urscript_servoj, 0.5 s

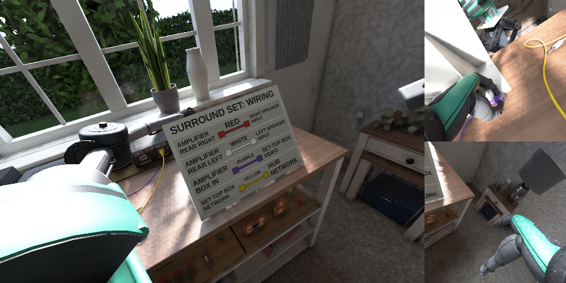R joints 71 17 -42 111 29 -114 51, 535 -41 198, 0 1 -100, 100 0 0, 96, tips 15 -12 123, 21 106 124, 4 106 125, -13 107 122, -28 104 102. L joints 88 71 -91 55 -59 109 54, 393 519 17, -21 1 -98, 39 92 -8, 22, tips 15 -28 124, 24 -65 125, 7 -65 125, -10 -40 66, -21 -39 60. Torso joints 164. Base. Head 46 25. Camera 166 66 464, 52 65 -55, 70 -70 -16
servoj([1.2420, 0.2941, -0.7390, 1.9449, 0.5031, -1.9823, 0.8862]) # right
rq_move(0) # right
set_thumb([0.015, -0.012, 0.123]) # right
set_index([0.021, 0.106, 0.124]) # right
set_middle([0.004, 0.106, 0.125]) # right
set_ring([-0.013, 0.107, 0.122]) # right
set_little([-0.028, 0.104, 0.102]) # right
servoj([1.5387, 1.2393, -1.5887, 0.9545, -1.0383, 1.9100, 0.9489]) # left
rq_move(196) # left
set_thumb([0.015, -0.028, 0.124]) # left
set_index([0.024, -0.065, 0.125]) # left
set_middle([0.007, -0.065, 0.125]) # left
set_ring([-0.010, -0.040, 0.066]) # left
set_little([-0.021, -0.039, 0.060]) # left
set_torso([0.164])
set_base([0.000, 0.000, 0.0000])
set_head([0.8017, 0.4317])

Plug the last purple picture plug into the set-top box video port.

servoj([1.2435, 0.2931, -0.7393, 1.9437, 0.5030, -1.9828, 0.8860]) # right
servoj([1.5394, 1.2448, -1.5895, 0.9700, -1.0426, 1.9036, 0.9574]) # left
rq_move(255) # left
set_thumb([0.017, -0.047, 0.119]) # left
set_index([0.022, -0.054, 0.123]) # left
set_middle([0.006, -0.058, 0.123]) # left
set_ring([-0.010, -0.040, 0.060]) # left
set_little([-0.020, -0.039, 0.055]) # left
set_base([0.000, 0.000, -0.0001])
